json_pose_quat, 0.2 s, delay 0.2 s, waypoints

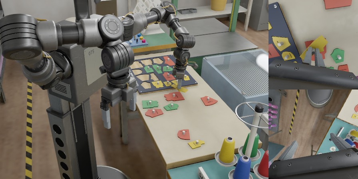R 439 -295 434, 0 0 -100, 13 99 0, 110. L 286 514 66, 0 0 -100, 38 -93 0, 11. Base. Camera 910 -931 1033, -46 71 -54, 84 54 -1
{"right": {"position": [0.439, -0.295, 0.434], "rotation": [0.002, -0.066, -0.998, -0.001], "gripper": 0.110}, "left": {"position": [0.286, 0.514, 0.066], "rotation": [0.000, 0.981, 0.192, 0.001], "gripper": 0.011}, "base": [0.000, 0.000, 0.000]}

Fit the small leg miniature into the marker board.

{"right": {"position": [0.439, -0.295, 0.435], "rotation": [0.001, -0.066, -0.998, 0.001]}, "left": {"position": [0.184, 0.557, 0.066], "rotation": [0.001, 0.998, 0.069, 0.000], "gripper": 0.000}, "base": [0.000, 0.000, -0.001]}
